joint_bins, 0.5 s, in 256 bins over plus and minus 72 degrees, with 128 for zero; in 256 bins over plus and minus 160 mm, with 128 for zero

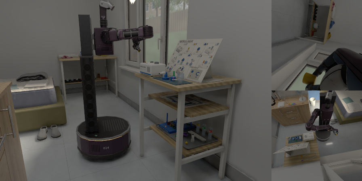R joints 96 23 -99 127 37 -33 -2, 398 155 957, 69 43 -59, -51 86 4, 8, tips 14 25 105, 13 52 106, 6 37 56, -8 35 50, -18 34 45. Torso joints 571. Base. Camera -58 -1708 1024, 21 95 -25, 98 -22 -1

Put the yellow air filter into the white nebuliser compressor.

128 128 128 128 128 128 128 0 128 128 128 128 128 128 128 128 128 128 128 128 128 128 128 128 123 57 97
